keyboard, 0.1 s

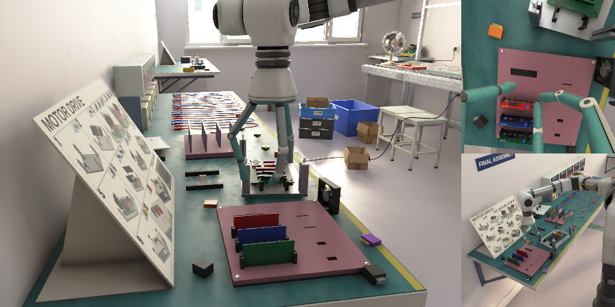R 72 261 625, 1 100 -4, 97 -2 -26, 30, tips 0 -47 200, 7 4 199, -7 4 199. Base. Camera 361, 0 32 95, 100 1 0

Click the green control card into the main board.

> a2 r2 s20 e9 l1
